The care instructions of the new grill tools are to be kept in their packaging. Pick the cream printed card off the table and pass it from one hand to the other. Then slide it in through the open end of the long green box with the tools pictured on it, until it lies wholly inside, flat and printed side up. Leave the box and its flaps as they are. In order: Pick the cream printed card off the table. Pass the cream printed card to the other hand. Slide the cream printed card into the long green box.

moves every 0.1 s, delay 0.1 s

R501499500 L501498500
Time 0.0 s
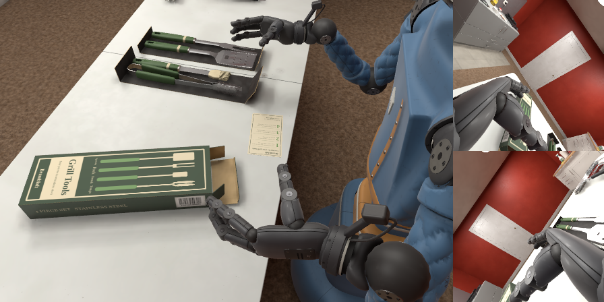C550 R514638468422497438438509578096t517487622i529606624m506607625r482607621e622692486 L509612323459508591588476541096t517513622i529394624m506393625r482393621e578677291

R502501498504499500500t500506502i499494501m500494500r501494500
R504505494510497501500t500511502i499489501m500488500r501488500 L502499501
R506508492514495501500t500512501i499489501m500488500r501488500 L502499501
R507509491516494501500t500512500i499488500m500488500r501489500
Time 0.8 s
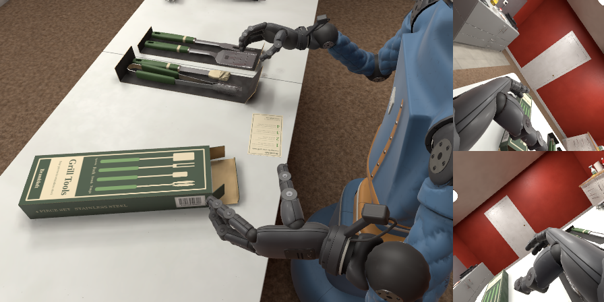C550 R518645461430519432429480567059t517508624i527583625m506584625r484584621e628688498 L509612323459508591588476541096t517513622i529394624m506393625r482393621e578677291

R506509489517495501500t500510500i499488500m500488500r501488500
R507509489517494501500t500509500i499489500m500488500r501489500
R507509489517494501500t500509500i499494500m500495500r500495500e500486521
R507509489517494501500t500499500i500499500m500499500r500496500
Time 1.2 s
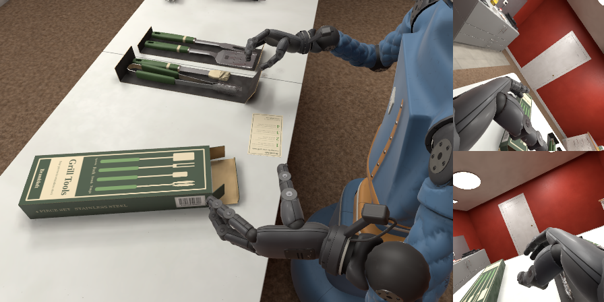C550 R521650456435536433424463554032t517521624i526569625m506570625r485570621e630683506 L509612323460508591588476541096t517513622i529394624m506393625r482393621e578677291

R506509488517494501500t500507498i500494498m500497499
R506510488517494501500t500502500i500499500m500498500
R507511488517494501500t500506499i500497499
R507511488517494501500t501511498i500494499m500497499
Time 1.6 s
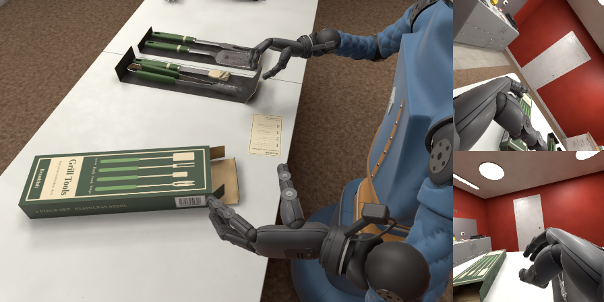C550 R523656451440552440421449535025t517526623i525566624m506567624r486567621e629678513 L509612323459508591588476541096t517513622i529394624m506393625r482393621e578677291

R507512487517495501500t500501500i500501500m500499500
R507513487517495501500t500502500i500499500m500498500
R507514487517494501500t499495501i500505501m500501500
R507514487516494501500m500501500
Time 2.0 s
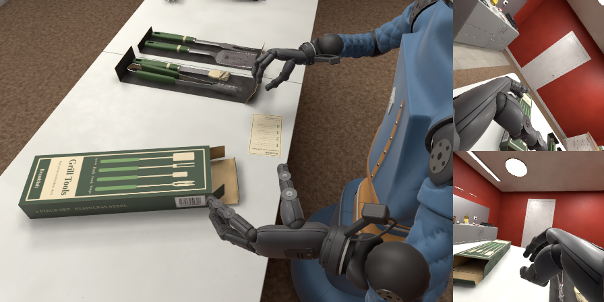C550 R526662446443566451420441513019t517530623i525564624m506566624r486567621e627675516 L509612323459508591588476541096t517513622i529394624m506393625r482393621e578677291

R508516486516494501500
R508519486517494501500
R508521485517495501500
R508522485517495500500e490501497
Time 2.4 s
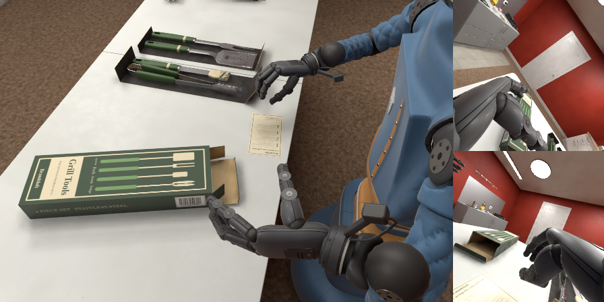C550 R530671440445576464422439490023t517527623i525567624m506567624r486567621e624674516 L509612323459508591588476541096t517513622i529394624m506393625r482393621e578677291

R508521486516495500500
R507518488513495501500
R505512492509496501500
hold
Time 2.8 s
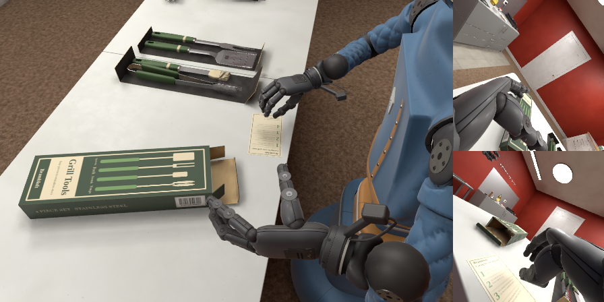C550 R533681435446581478424442471023t517527623i525567624m506567624r486567621e621676514 L509612323459508591588476541096t517513622i529394624m506393625r482393621e578677291

R501499499
hold
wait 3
R502498501
hold
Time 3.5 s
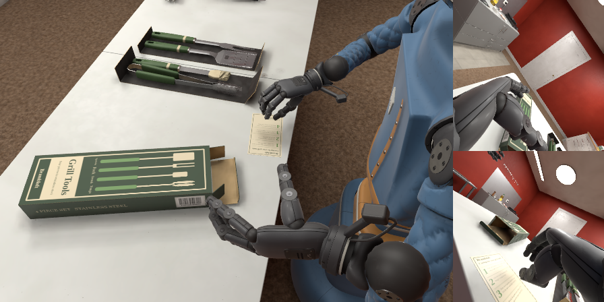C550 R533681434446582479424442470024t517527623i525567624m506567624r486567621e621676514 L509612323459508591588476541096t517513622i529394624m506393625r482393621e578677291

hold
R500499500
R493501500
R484504501
R475508501
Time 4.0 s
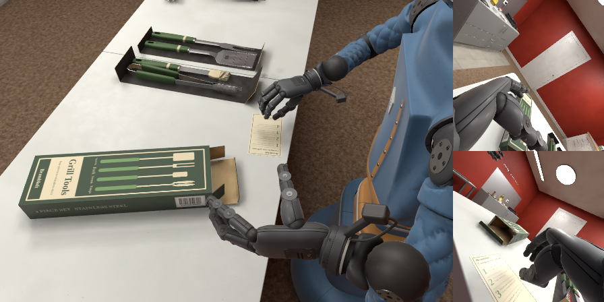C550 R531681434446582479424442470024t517527623i525567624m506567624r486567621e620676514 L510612323459508591588476541096t517513622i529394624m506393625r482393621e578677291

R469510502500501499500
R470510501
R475510501
R484510502
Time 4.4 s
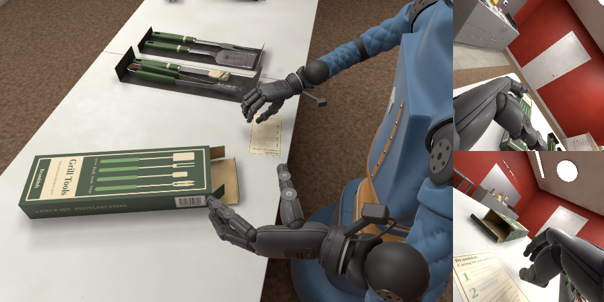C550 R519686434447582479423443470024t517527623i525567624m506567624r486567621e612677510 L509612323459508591588476541096t517513622i529394624m506393625r482393621e578677291

R491509502
R495510501
R498510501
R500505501
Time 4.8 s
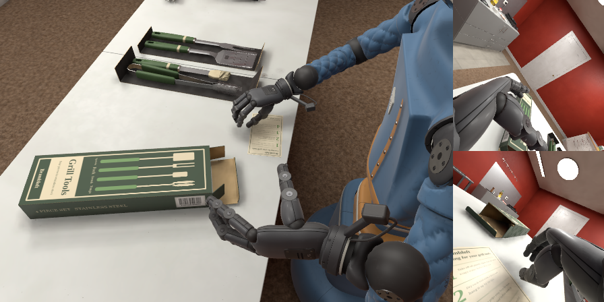C550 R513691435447582479423443470024t517527623i525567624m506567624r486567621e610678508 L509612323459508591588476541096t517513622i529394624m506393625r482393621e578677291

hold
hold
R509499498e503499502
R517499496t500499501
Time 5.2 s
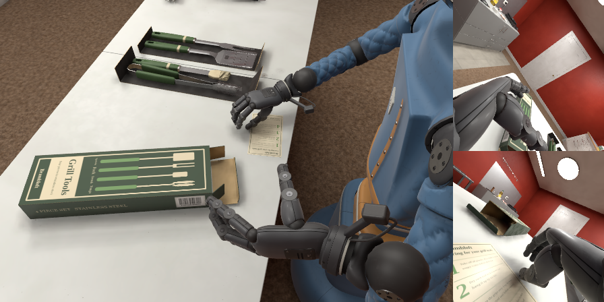C550 R513693435447582479423443470023t517527623i525567624m506567624r486567621e611678508 L509612323459508591588476541096t517513622i529394624m506393625r482393621e578677291

R522499495
R524499494
R525500494
R524500494
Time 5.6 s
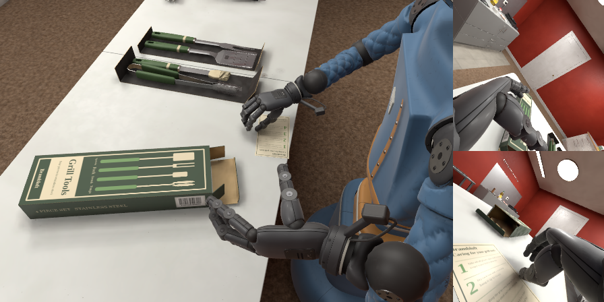C550 R521692433447582479423443470023t517528624i525567624m506567624r486567621e617679508 L509612323460508591588476541096t517513622i529394624m506393625r482393621e579677291

R522500494t500498500
R519499495t500497500
R511492498
R506485500499500502500t500497500
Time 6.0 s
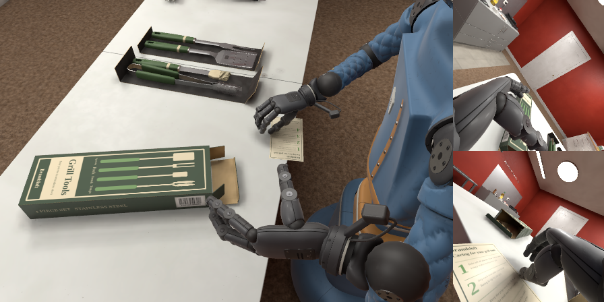C550 R531693430447582479423443470023t517528624i525567624m506567624r486567621e624681507 L509612323460508591588476541096t517513622i529394624m506393625r482393621e579677291

R515486499497500508500t500499500
R529492498495500514500t500501500e546506495
R536497497494500516500
R536499496494500516500e567505476
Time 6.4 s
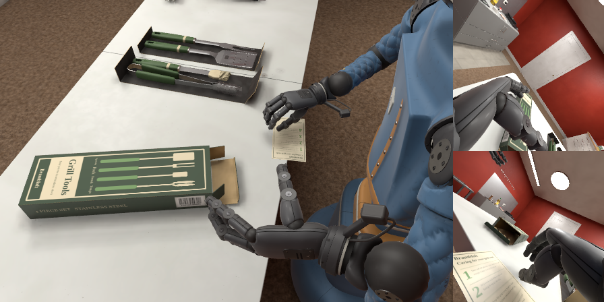C550 R538688430438575476430434473025t517525624i525567624m506567624r486567621e634682507 L509612323460508591588476541096t517513622i529394624m506393625r482393621e578677291

R530500496495500514500e562503468
R524500496496500512500e556503458
R520500497496499510500e555502441
R520502497497499509500e555497417
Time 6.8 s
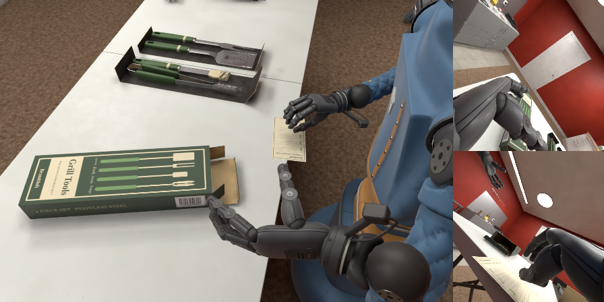C550 R550687428424558470446418480024t517526624i525567624m506567624r486567621e662684494 L510612323460508591588476541096t517513622i529394624m506393625r482393621e578677291

R520505498497500509500
R520508499496500510500
R519508499496500511500e514487444
R517512499495500513500e502494469
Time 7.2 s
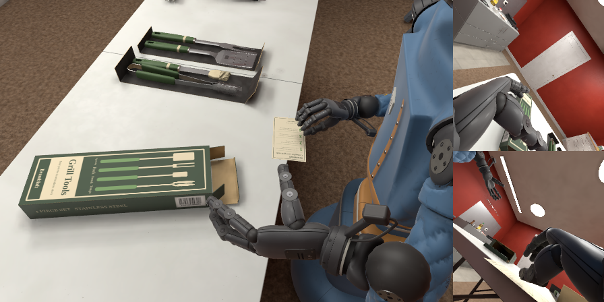C550 R558689427417545467458410484024t517527624i525567624m506567624r486567621e682680456 L510612323459508591588476541096t517513622i529394624m506393625r482393621e578677291

R514518500494500516500e492503484
R511519500494500516500e487509495
R508517501494500514500e485512503
R505510501496500509500e489508505
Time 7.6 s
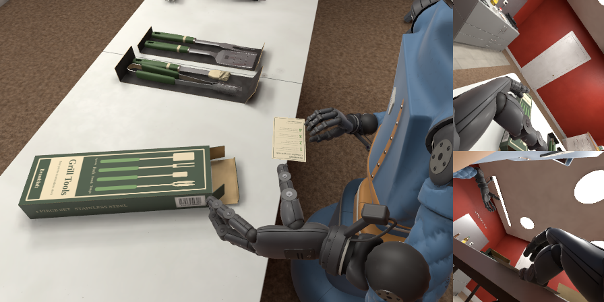C550 R565696427409522465479403492024t517527624i525567624m506567624r486567621e681680447 L509612323460508591588476541096t517513622i529394624m506393625r482393621e578677291

R502503500e496503503
hold
R501499500
hold
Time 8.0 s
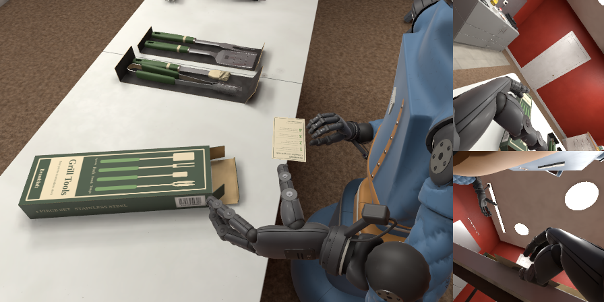C550 R566698427408514464487401495024t517527624i525567624m506567624r486567621e678682448 L509612323460508591588476541096t517513622i529394624m506393625r482393621e578677291

R497499501
R491499501t500502500i500499500m500499500r500498500e492506507
R485499500500499500500t500505500i500496500m500496500r500494500e489510513
R483499500e486511515
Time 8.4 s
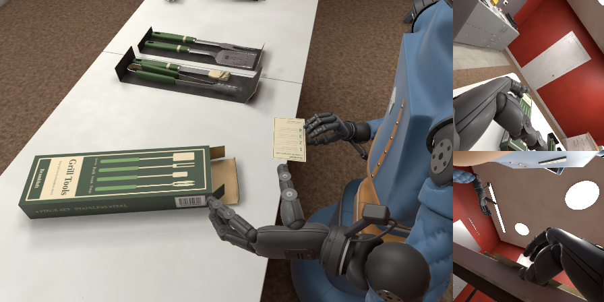C550 R563698427408514464487401495023t517527624i525567624m506566624r486566621e677683449 L509612323459508591588476541096t517513622i529394624m506393625r482393621e578677291

R484499500t500504500i500496500m500496500e487510513
R487499500501500500500i500499500m500499500e488507510
R493499501t501507498i500496499m500498499e493504506
Rt500500499i500501500m500501500
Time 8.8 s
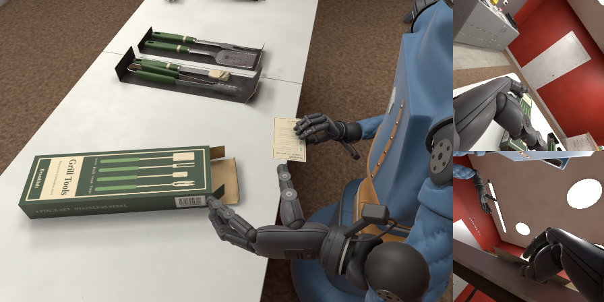C550 R556698427408514464487401494014t517532624i525563624m506562624r486561621e671687455 L509612323460508591588476541096t517513622i529394624m506393625r482393621e578677291

R501499500t500505499i500497500m500499500
Rt499497501i500501501m500500501r500498500
Rt500501501i500496500m500496500r500495500
R501499501t500502501i500495500m500496500r500494500
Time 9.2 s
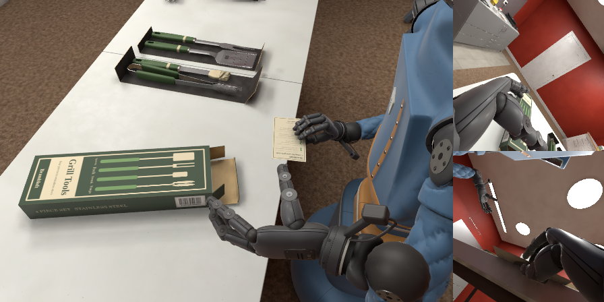C550 R555698427408514464487401494011t517535623i525562625m506562624r486560621e671687455 L509612323459508591588476541096t517513622i529394624m506393625r482393621e578677291

Rm500495500r501494500
Rt500504500i500495500m500496500r501494500
Rt500505500i500495500m500495500
Rt500505500i500495500m500495500
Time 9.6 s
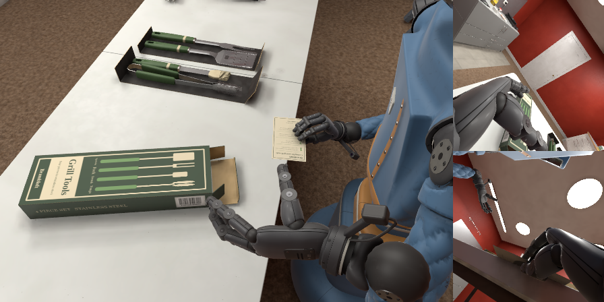C550 R555698427408514464487401494002t517538624i524556625m506556624r487553621e671687455 L509612323459508591588476541096t517513622i529394624m506393625r482393621e578677291

Rt500502500i500498500m500499500r500498499
Rt501508497i500496498m500499499r500497499
Rt502515494i499492496m500498498
Rt502519492i499490495m500496498r500497499
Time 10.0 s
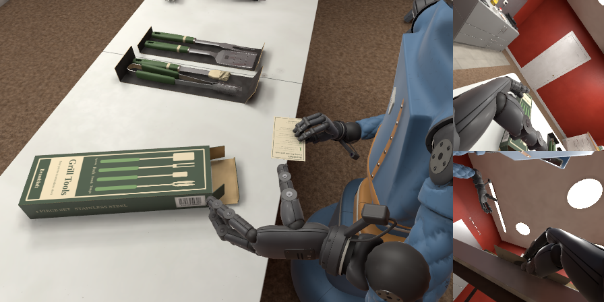C550 R555698427408514464487401494000t517540624i524554625m506554624r487552621e671687455 L509612323459508591588476541096t517513622i529394624m506393625r482393621e578677291

Rt502517493r500496498
R501495500t502517493i499488495m500495498 L502495501e503496497
R501489500e499493509 L503488500e507488493
R501482501500500501500m500496498r500497499e499488514 L503480500500500501500e510480492
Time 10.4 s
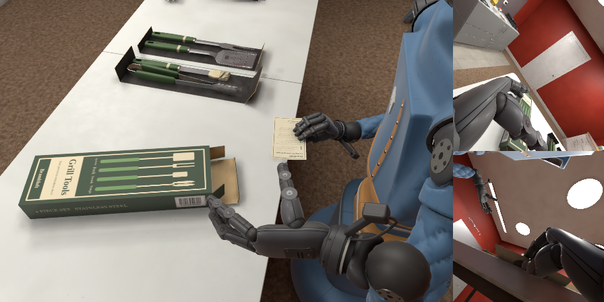C550 R555697427408514464487401494000t517541623i524554624m506553624r487551621e671687455 L510611323459507591588476541096t517513622i529394624m506393625r482393621e579676291

R501476501e500484512 L503475501e508474491
R501473500e501482510 L502473501e506472490
R501475500e501482507 L501475500e505473492
R501479501e500483505 L501479500e505477496
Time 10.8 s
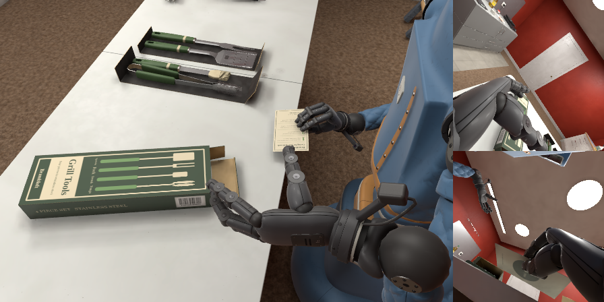C550 R555686427408514464488401494000t517541623i524554624m506553624r487550621e671680460 L510600323460507591588477541096t517513622i529394624m506393625r482393621e582665286

R501481501e499483504 L501480501e505479498
R501481501e499483504 L501479501e505478497
R501480501e499483504 L501480501e505478497
R501480500e499483505 L500481501e505479497
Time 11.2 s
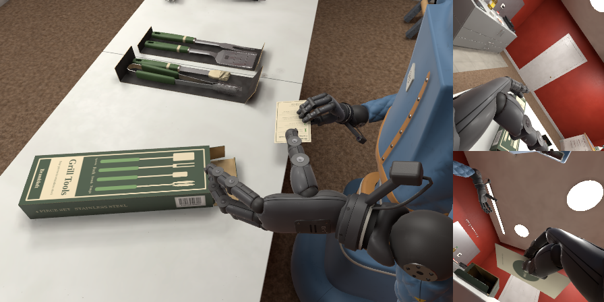C550 R556678427408514464487401494000t517541623i524554624m506553624r487550621e671672462 L510591323459507591588477541096t517513622i529394624m506393625r482393621e585655285

R501481500e499483505 L500481501e505479497
R501486501e498483505 L501485501e507481499
R501493501e497488504 L501492501e507488500
Re498495503 L500497501500500499500
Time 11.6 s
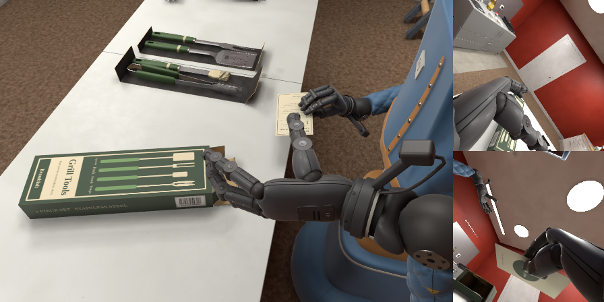C550 R556671427408514464487401494000t517541623i524554624m506553624r487550621e671664465 L510585323459507591588477541096t517513622i529394624m506393625r482393621e587646283

L500499501
hold
hold
R501497501500499500500 L502497502500500502500r500501500
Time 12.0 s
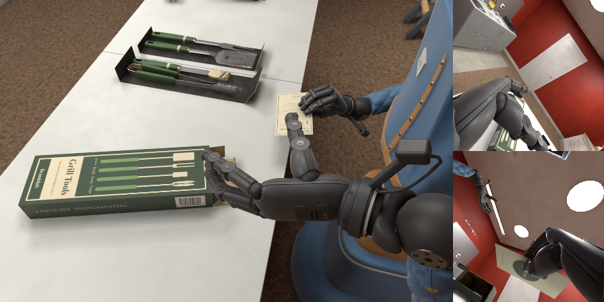C550 R555671427408514464487401494000t517541623i524554624m506553624r487550621e670663465 L509585323460508591588476541096t517513622i529394624m506393625r482393621e588644283

R499495501499497500500 L501498506499501506500t500495502i499506501m500506500r501506500
R496492501498496500500 L499500511498503510500t500489502i499511501m500512500r501512500
R495489501498494501500 L498501516497503514500i499511501m500512500r501512500
R494487501498493501500 L498501518497503517500t500489500i499512500m500512500r501512500
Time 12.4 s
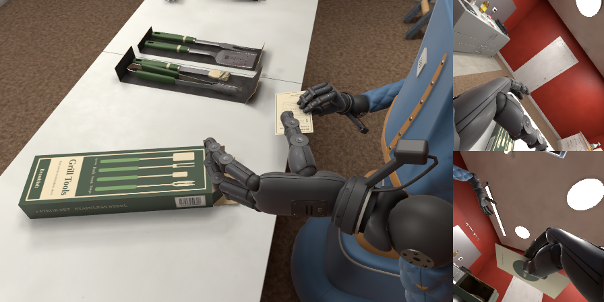C550 R554669427410513459488401495000t517541623i524554624m506553624r487550621e669664468 L508585326462505592591487539087t517505624i528403625m506401625r483402621e589647286

R493487501498493501500 L500502519497504517500t500490500i499512500m500512500r501512500
R493487500497492502500 L502503519497505517500t500490500i499511500m500512500r501512500
R493487500497492502500 L504504520497505517500t500488500i499511500m500512500r501512500
R493487500498492501500 L505505521497504517500t500489500i499512500m500512500r501512500
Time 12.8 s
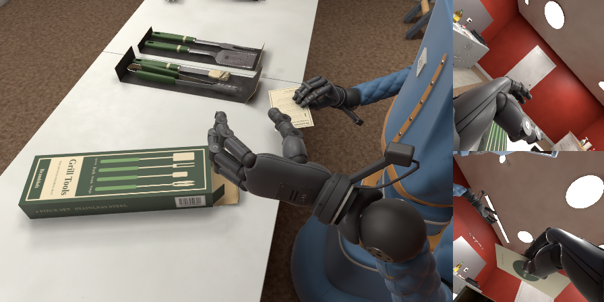C550 R551664427415509448490401498000t517541623i524554624m506553624r487550621e663664474 L508587335467501594594514533061t517493624i527417625m506416625r484416621e591654296

R493487501498492501500 L508505521497504517500t500491500i499512500m500512500r501512500
R493487501498493501500 L510505521497504517500t500491500i499507500m500511500r501507500
R493487500497493501500 L511506521497504518500t500491500i499506500m500505500r500505500
R493487500497492502500 L512508521497505518500t500499500m500501500r500503500
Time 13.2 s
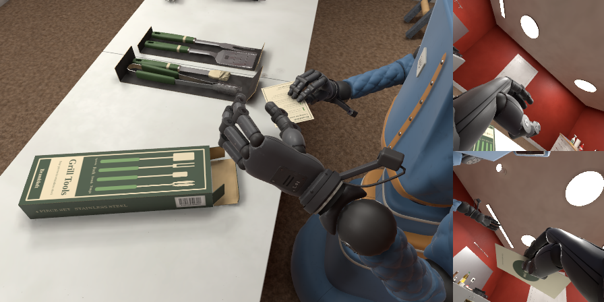C550 R547658426422507438492400500000t517541623i524554624m506553624r487550621e656664481 L511590344473498596588539526036t517482624i526429625m506430625r485429621e595660305

R493487500498492502500 L512509521496505517500t500490498i499509498m500504499
R493487500498493501500 L513510520496504517500t500497500i500501500m500501500
R493487501498493501500 L514511520497504517500t500492498i500503499m500502499
R493487500498492501500 L514512520497504518500t501487497i500505499m500504499e506507521
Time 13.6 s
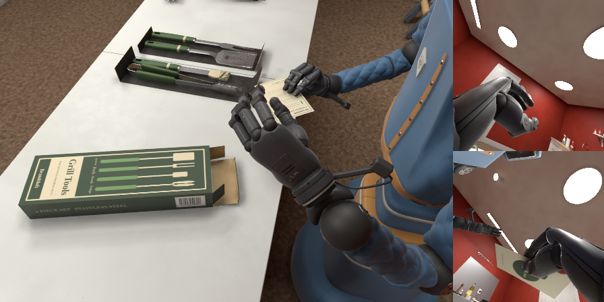C550 R544653426429503429493400503000t517541623i524554624m506553624r487550621e648664485 L517594353480497598576562517024t517474623i525435624m506432624r485431621e599665314

R492487500498492501500 L514513519496504518500t500501500i500498500m500499500e508504510
R492487500498493502500 L515515518496505517500m500499501e508502503
R493487500497493502500 L516517518497505517500t499507502e508501501
R493487500497492501500 L516519518497504518500e507501500
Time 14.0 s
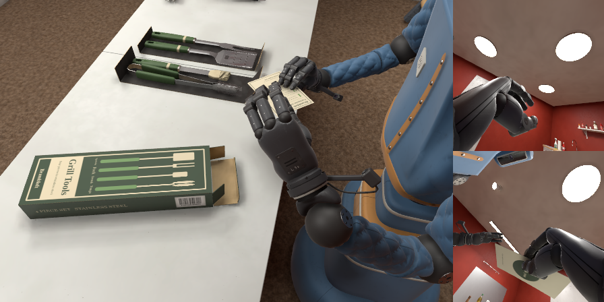C550 R540647425438499421495400506000t517541623i524554624m506553624r487550621e639663489 L523601362488498599558581509023t517473623i525433624m506432624r485431621e603667320

R493487499498492501500 L516520518496504518500e505500498
R493487499498492501500 L516521518496504517500e503499496
R493487500498492501500 L516523517497504517500e502498494
R492487500498493501500 L516524517497504518500e500499497
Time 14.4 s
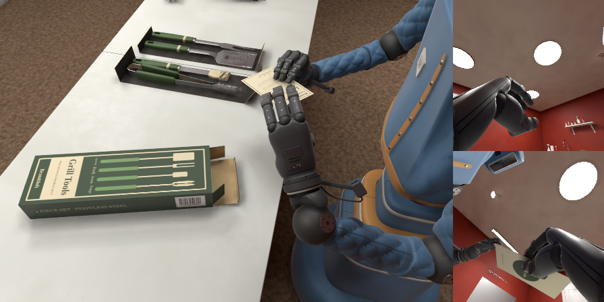C550 R537642425449495414495401509000t517541623i524554624m506553624r487550621e631661492 L530611370494500600535594502025t517474624i525432624m506432625r485431621e606667320

R492487499498493501500 L516526520496504518500e498499496
R493487499498492501500 L515527525496504516500e496500499
R493487500498492502500 L511523532497503511500e495500501
R493488500498493501500 L507516537499502507500e494501507
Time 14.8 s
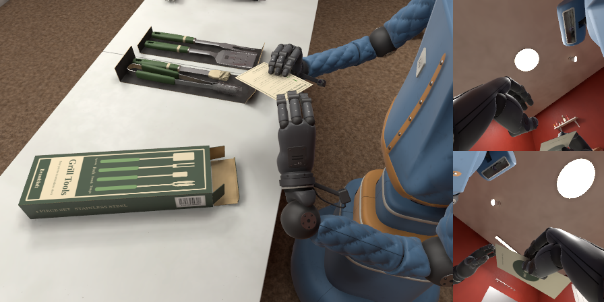C550 R534636424459491409496401511000t517541623i524554624m506553624r487550621e622659493 L536623381500505600510599495025t517474624i525432624m506432625r485431621e606667319

R494489499498494501500 L504510532e493500505
R496491499498495501500 L502505522499500501500e494499499
R498494499 L501502510e496499497
hold
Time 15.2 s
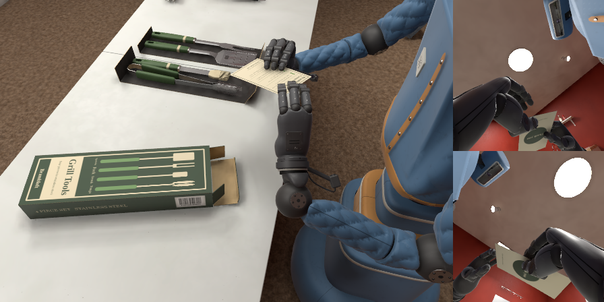C550 R531632424468488406496401514000t517541623i524554624m506553624r487550621e615656492 L537628393501506600506600494025t517474624i525432624m506432625r485431621e604667320

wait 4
L502498500
hold
hold
L501498499
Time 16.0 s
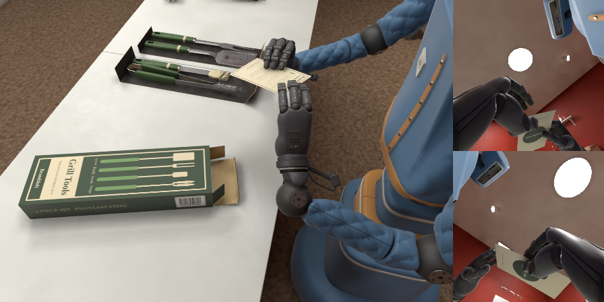C550 R531632424467488406496401514000t517541623i524554624m506553624r487550621e614656492 L537628393501506600506600494025t517474624i525432624m506432625r485431621e604667320

hold
L501499501
L501499506500500499500
L501499511t500496500i500501500m500503500r500503500
L501499516500500499500t500494500i500504500m500505500r500505500
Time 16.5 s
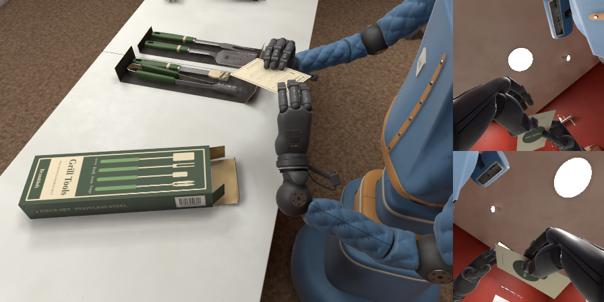C550 R531632424467488406496401514000t517541623i524554624m506553624r487550621e614656492 L537628394501506600507600494025t517474624i525432624m506432625r485431621e604667320

L500500518500501498500m500505500r500505500e492500504
L500500516500501498500t500496500i500504500m500504500r500505500e490499498
L500500512t500501500i500501500m500501500e493499498
R501498500 L501499507t500496499i500502500m500502499
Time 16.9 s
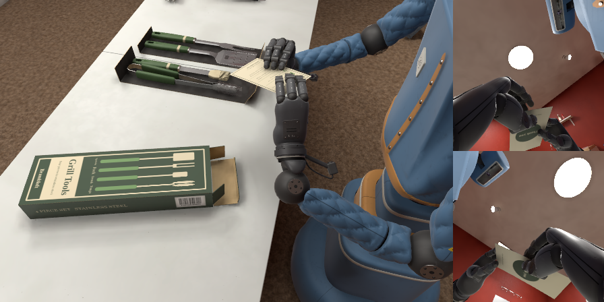C550 R531632424467488406496401514000t517541623i524554624m506553624r487550621e614656492 L537628402502506600509599494015t517469624i525436624m506437625r486437621e601667322

L502498502500500500500t500499500m500501500
Lt500497500i500501500m500501500
Lt501493498i500503499m500503499r500504500
Lt500497500i500504500m500505500r500505500
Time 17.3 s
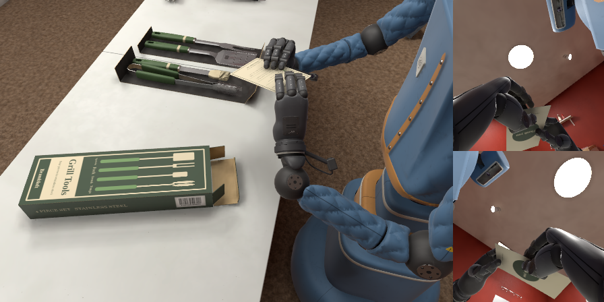C550 R531632424467488406496401514000t517541623i524554624m506553624r487550621e614656492 L537628403502506600510599494012t517467623i525438624m506439625r486439621e601667322

Lt500497500r500505500
Lm500504501r500505500
Lt500498500i500504500m500505500r500505500
Lt500497501m500505500
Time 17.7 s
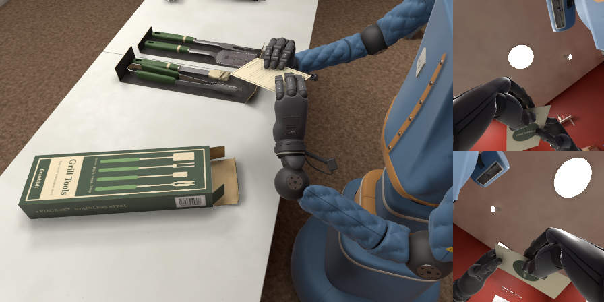C550 R531632424467488406496401514000t517541623i524554624m506553624r487550621e614656492 L537628403502506600510599494004t517463623i525442624m506444625r487444621e601667322

Li500504500
Lt500496500i500504500
Lt500500499i500504500r500501500
Lt501492497i500503499m500503498r500504500
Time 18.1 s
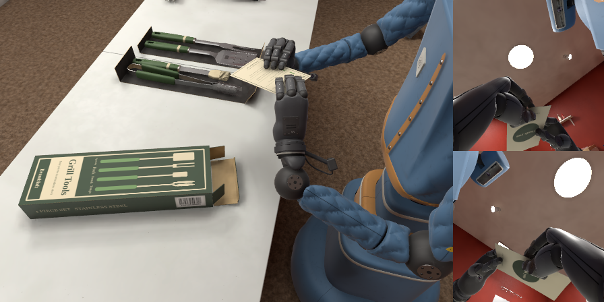C550 R531632424467488406496401514000t517541623i524554624m506553624r487550621e614656492 L537628403502506600510599494000t517461624i524445625m506447625r487448621e601667322

Lt502484494i500506497m500505497
Lt502478492i499508496m500507497
Lt502480492
Ri499487495m500497499 Lt502482493m500507497r500503498
